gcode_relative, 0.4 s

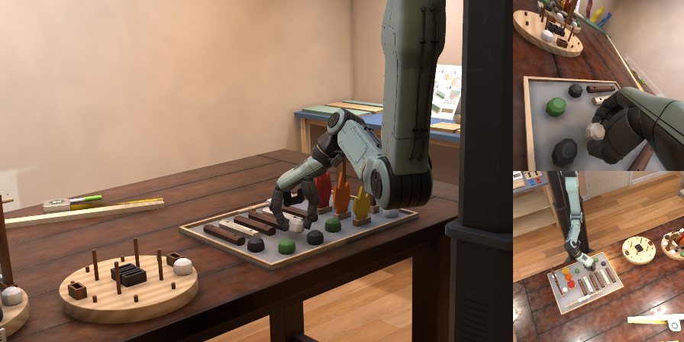R 498 -136 956, 0 -1 -100, 84 55 0, 30, tips 20 31 148, 31 80 149, 8 80 149, -13 48 74. Base. Camera -618 1059 1504, 70 -67 -25, -70 -71 -5

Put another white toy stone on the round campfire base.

G91 G1 X1.5 Y65.9 Z43.6 A0.1 B0.1 C10.2 S15.3
M100 (thumb) 0.0 1.1 0.1
M100 (ring) 0.0 1.5 -4.2
